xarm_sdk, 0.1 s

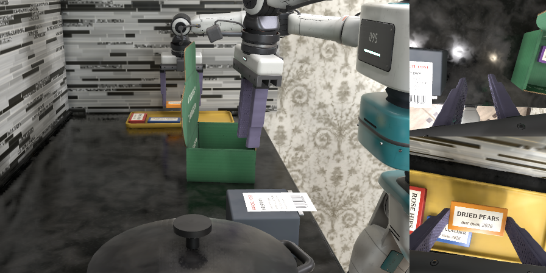R 582 -529 936, 1 -18 -98, -100 -4 -1, 103. L 435 170 1022, 7 -10 -99, 25 -96 11, 40. Base. Camera 539 1078 1291, -2 -96 -28, -100 2 0
right.set_servo_cartesian([582.0, -529.1, 935.5, -179.6, -10.5, -87.8])
right.set_gripper_position(686)
left.set_servo_cartesian([435.2, 170.0, 1022.0, 173.5, -2.7, 15.0])
left.set_gripper_position(268)
base.move(0.0, 0.0, 0.0)

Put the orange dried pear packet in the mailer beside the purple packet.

right.set_servo_cartesian([561.4, -499.2, 958.4, -180.0, -10.1, -78.7])
right.set_gripper_position(675)
left.set_servo_cartesian([435.1, 169.9, 1022.1, 173.6, -2.7, 15.0])
